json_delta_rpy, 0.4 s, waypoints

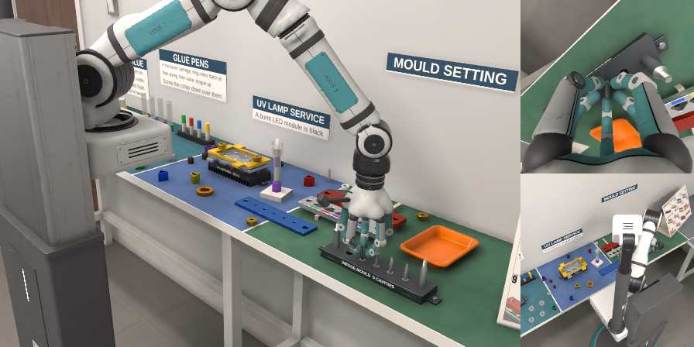R 404 -470 50, 0 0 -100, 100 0 0, 23, tips 0 -21 146, 21 -6 146, 10 16 146, -12 16 146, -20 -6 146. Base. Camera -470 -1050 633, 64 67 -37, 72 -69 1

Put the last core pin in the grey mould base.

{"arm": {"position": {"x": 19.3, "y": 24.2, "z": 36.0}, "rotation": {"roll": 1.0, "pitch": -0.3, "yaw": -3.3}, "thumb": {"thumb_x": 0.0, "thumb_y": -0.3, "thumb_z": 0.2}, "index": {"index_x": -0.3, "index_y": -0.9, "index_z": 0.9}, "middle": {"middle_x": 1.0, "middle_y": 0.9, "middle_z": 0.9}, "ring": {"ring_x": -0.3, "ring_y": 0.6, "ring_z": 0.4}, "little": {"little_x": -0.4, "little_y": -0.2, "little_z": -0.2}}}
